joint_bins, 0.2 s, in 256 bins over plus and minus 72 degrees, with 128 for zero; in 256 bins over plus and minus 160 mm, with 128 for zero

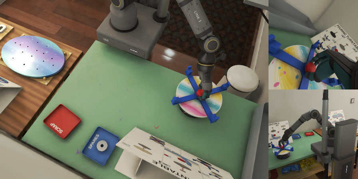R joints -73 35 0 96 -53 33 87, 277 477 110, 0 0 -100, 89 45 0, 28, tips 12 19 104, 19 59 105, 3 60 105. Torso joints 577. Base. Camera 759 361 851, -44 -18 -88, -42 91 3

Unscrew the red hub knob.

128 128 128 128 128 128 128 42 128 127 129 128 129 128 128 128 128 128 128 128 128
